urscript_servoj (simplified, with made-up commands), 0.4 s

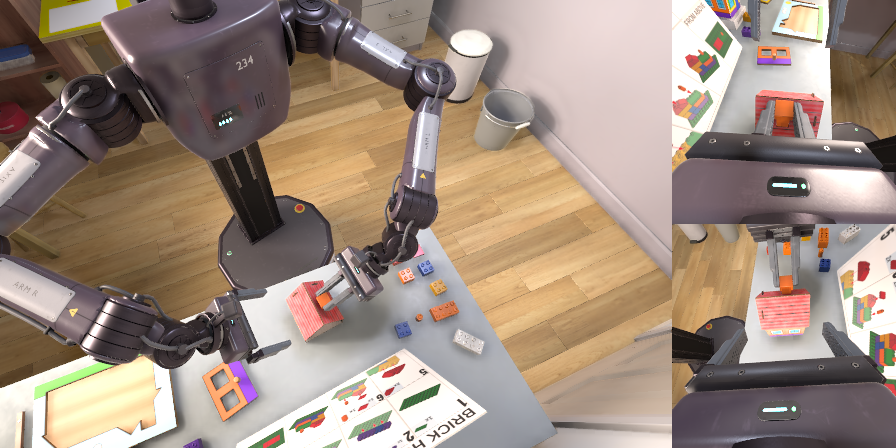R joints 74 71 -83 105 -52 26 -133, 483 -187 160, 10 70 -71, 99 -15 0, 110. L joints 74 30 -91 82 -38 30 48, 510 -70 126, -13 -83 -54, -99 15 0, 25. Torso joints 675. Base. Camera 707 -181 851, -40 29 -87, 61 79 -1
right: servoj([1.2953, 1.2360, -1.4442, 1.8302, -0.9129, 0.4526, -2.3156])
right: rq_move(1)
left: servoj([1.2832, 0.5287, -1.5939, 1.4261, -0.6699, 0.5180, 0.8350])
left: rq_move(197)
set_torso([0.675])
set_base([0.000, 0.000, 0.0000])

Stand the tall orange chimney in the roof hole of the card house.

left: servoj([1.2800, 0.5285, -1.5959, 1.4231, -0.6683, 0.5178, 0.8310])
left: rq_move(211)
set_base([0.000, 0.000, -0.0002])
